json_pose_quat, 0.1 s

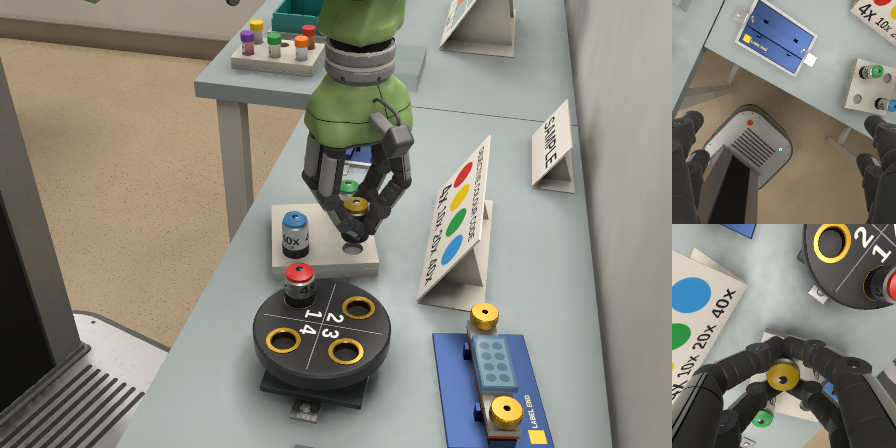R 572 35 78, 1 0 -100, -60 -80 0, 0, tips 19 -6 146, 18 6 147, -18 5 147, -18 -6 147. L 326 200 222, 22 0 -98, 69 -71 15, 126, tips 18 74 147, 18 -74 147, -18 -74 147, -18 74 147. Camera 827 -467 481, -39 70 -60, 87 49 2
{"right": {"position": [0.572, 0.035, 0.078], "rotation": [0.001, -0.948, 0.318, -0.003], "gripper": 0.000, "thumb": [0.019, -0.006, 0.146], "index": [0.018, 0.006, 0.147], "middle": [-0.018, 0.005, 0.147], "ring": [-0.018, -0.006, 0.147]}, "left": {"position": [0.326, 0.200, 0.222], "rotation": [0.041, 0.919, 0.378, 0.100], "gripper": 0.126, "thumb": [0.018, 0.074, 0.147], "index": [0.018, -0.074, 0.147], "middle": [-0.018, -0.074, 0.147], "ring": [-0.018, 0.074, 0.147]}}

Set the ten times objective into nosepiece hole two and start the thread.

{"right": {"position": [0.586, 0.012, 0.094], "rotation": [0.001, -0.994, 0.109, -0.003], "thumb": [0.019, 0.003, 0.142], "index": [0.018, -0.009, 0.140], "middle": [-0.018, -0.009, 0.140], "ring": [-0.018, 0.009, 0.140]}, "left": {"position": [0.326, 0.199, 0.222], "rotation": [0.041, 0.919, 0.378, 0.101]}}
